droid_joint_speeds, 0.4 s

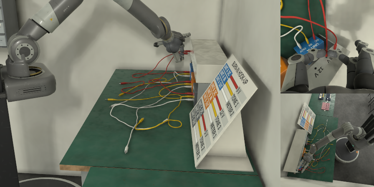R joints 4 42 0 87 80 27 -130, 881 49 147, 73 34 -59, 37 53 76, 3, tips 0 -16 159, 30 95 177, 0 10 161, -30 107 171. Torso joints 677. Base. Camera -120 -1391 560, 43 83 -35, 89 -46 0

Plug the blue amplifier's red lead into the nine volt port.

[-0.01, 0.03, -0.02, -0.06, -0.07, 0.02, 0.07, 1.00, 0.000, 0.000, 0.000, 0.000, 0.000, 0.000, 0.000, 0.000, 0.000, 0.000, 0.000, 0.000, 0.000, 0.000, 0.000, 0.000]
